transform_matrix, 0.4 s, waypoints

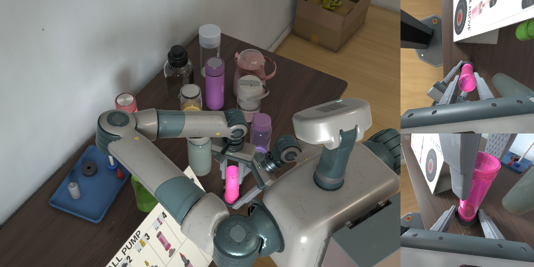R 407 12 767, 16 70 -69, 97 -22 0, 70. L 407 14 882, 0 0 -100, 81 59 0, 44. Base. Camera -386 584 2245, 56 -32 -76, -53 -85 -3
right matrix: 0.154 0.975 0.162 0.407 0.674 -0.224 0.704 0.012 0.723 0.000 -0.691 0.767; gripper: 0.070
left matrix: -0.589 0.808 -0.001 0.407 0.808 0.589 -0.002 0.014 -0.001 -0.002 -1.000 0.882; gripper: 0.044
base: 0.000 0.000 0.000

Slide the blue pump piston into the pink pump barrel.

right matrix: 0.143 0.978 0.150 0.407 0.678 -0.207 0.705 0.012 0.721 0.001 -0.693 0.766; gripper: 0.060
left matrix: -0.498 0.867 0.006 0.408 0.867 0.498 -0.001 0.014 -0.004 0.005 -1.000 0.882; gripper: 0.034
base: 0.001 0.000 0.000
